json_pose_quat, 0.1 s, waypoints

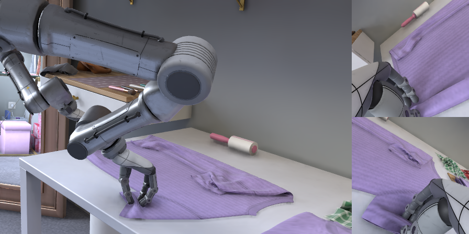R 477 -213 18, 0 0 -100, 94 -34 0, 11, tips 16 36 135, 25 62 136, 7 63 135, -11 62 132. L 548 246 17, 1 0 -100, -100 -4 -1, 11, tips 16 -35 134, 25 -61 136, 6 -62 135, -12 -62 132. Base. Camera -109 -1175 506, 57 79 -23, 82 -57 6
{"right": {"position": [0.477, -0.213, 0.018], "rotation": [0.000, -0.818, -0.575, -0.003], "gripper": 0.011, "thumb": [0.016, 0.036, 0.135], "index": [0.025, 0.062, 0.136], "middle": [0.007, 0.063, 0.135], "ring": [-0.011, 0.062, 0.132]}, "left": {"position": [0.548, 0.246, 0.017], "rotation": [0.004, -0.721, 0.692, -0.002], "gripper": 0.011, "thumb": [0.016, -0.035, 0.134], "index": [0.025, -0.061, 0.136], "middle": [0.006, -0.062, 0.135], "ring": [-0.012, -0.062, 0.132]}, "base": [0.000, 0.000, 0.000]}

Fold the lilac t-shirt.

{"right": {"position": [0.478, -0.213, 0.015], "gripper": 0.003, "thumb": [0.017, 0.040, 0.135], "index": [0.025, 0.057, 0.136], "middle": [0.007, 0.060, 0.135], "ring": [-0.011, 0.058, 0.132]}, "left": {"position": [0.549, 0.246, 0.014], "rotation": [-0.002, -0.720, 0.694, 0.001], "gripper": 0.005, "thumb": [0.017, -0.037, 0.134], "index": [0.025, -0.057, 0.136], "middle": [0.006, -0.059, 0.135], "ring": [-0.012, -0.057, 0.132]}, "base": [-0.001, 0.000, 0.000]}
